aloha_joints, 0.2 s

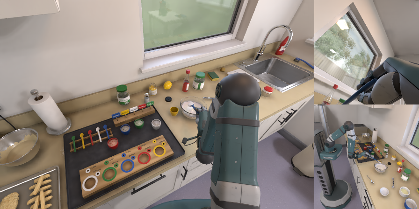R joints 9 42 143 -109 14, 553 -59 178, 93 -1 -38, 36 -25 90, 0, tips 13 37 124, 25 52 126, 6 45 124. Torso joints 707. Base. Head -2 44. Camera 22 171 752, 71 -2 -70, -3 -100 0
[0.166, 0.729, 2.493, -1.894, 0.242, 0.00, 0.013, 0.037, 0.124, 0.025, 0.052, 0.126, 0.006, 0.045, 0.124, 0.707, 0.000, 0.000, 0.000, -0.028, 0.776]

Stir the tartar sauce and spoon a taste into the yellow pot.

[0.164, 0.731, 2.492, -1.896, 0.242, 0.00, 0.017, 0.049, 0.120, 0.022, 0.043, 0.122, 0.006, 0.042, 0.122, 0.707, 0.000, 0.000, 0.000, -0.028, 0.776]
